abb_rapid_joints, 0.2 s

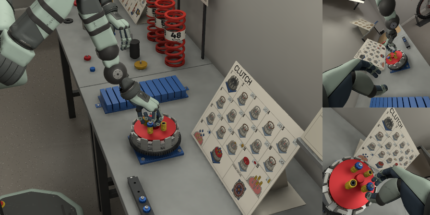R joints 136 -3 1 126 20 20 36, 468 -263 126, -1 -1 -100, 86 -50 0, 27, tips 13 19 104, 20 59 105, 5 59 105, -9 34 56. L joints 139 28 30 117 -6 -11 -54, 458 31 253, -5 -26 -97, -51 84 -20, 29, tips 13 -18 105, 20 -60 105, 5 -60 106, -8 -34 55. Torso joints 698. Base. Camera 95 -1469 1054, 27 78 -57, 94 -33 -1
T_ROB_R: MoveAbsJ [136.1,-3.5,1.1,125.9,19.7,20.4,35.6], vmax, fine, tool0;
T_ROB_R: g_MoveTo 27.4;
T_ROB_R: Set_thumb [12.7,19.2,104.1];
T_ROB_R: Set_index [20.2,59.3,105.1];
T_ROB_R: Set_middle [4.7,59.1,105.3];
T_ROB_R: Set_ring [-8.5,33.6,55.5];
T_ROB_L: MoveAbsJ [139.1,28.1,29.9,116.7,-5.8,-11.3,-53.9], vmax, fine, tool0;
T_ROB_L: g_MoveTo 29.2;
T_ROB_L: Set_thumb [12.6,-18.4,104.7];
T_ROB_L: Set_index [20.3,-60.1,105.2];
T_ROB_L: Set_middle [5.5,-60.2,105.7];
T_ROB_L: Set_ring [-8.1,-33.6,55.3];
Set_torso [698.3];
Set_base [0.0,0.0,0.0];

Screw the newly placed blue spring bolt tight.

T_ROB_R: MoveAbsJ [137.6,5.6,-6.2,127.3,1.2,27.3,1.6], vmax, fine, tool0;
T_ROB_R: Set_thumb [13.3,19.1,104.1];
T_ROB_R: Set_index [20.2,58.6,105.0];
T_ROB_R: Set_ring [-8.5,33.6,55.6];
T_ROB_L: MoveAbsJ [139.1,28.1,29.9,116.7,-5.8,-11.2,-53.9], vmax, fine, tool0;
T_ROB_L: g_MoveTo 29.0;
T_ROB_L: Set_thumb [12.7,-18.2,104.7];
T_ROB_L: Set_middle [5.5,-60.3,105.7];
T_ROB_L: Set_ring [-8.1,-33.8,54.6];
